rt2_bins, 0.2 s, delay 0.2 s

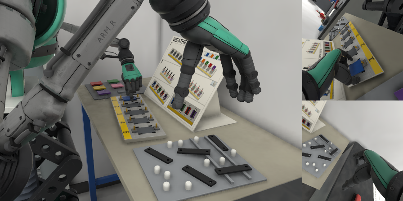R 321 -433 265, 0 0 -100, 100 0 0, 96, tips 15 -12 123, 21 106 124, 4 106 125, -13 107 122, -28 104 102. L 423 247 29, 6 -1 -100, 11 99 0, 42, tips 15 -8 124, 15 -85 125, 6 -43 72, -10 -41 62, -22 -40 56. Base. Camera 65 -768 413, 39 85 -35, 91 -41 0

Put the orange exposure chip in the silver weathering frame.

0 128 128 128 128 128 128 0 128 128 128 128 128 128 128 128 128 128 128 128 128 128 128 127 128 129 128 128 128 143 128 128 128 128 128 128 128 128 128 128 129 129 128 128 128 128 128 128
